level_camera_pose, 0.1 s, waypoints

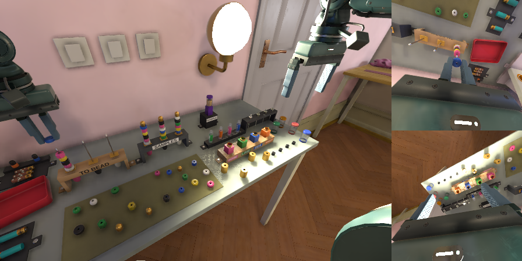R 303 178 436, 0 100 0, -96 0 -30, 110. L -375 256 324, 0 100 1, -85 1 -53, 20. Base. Camera 1209, 0 59 81, 100 0 0
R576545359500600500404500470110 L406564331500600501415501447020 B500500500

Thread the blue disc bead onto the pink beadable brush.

R576544359 L406568331501600501415501447000
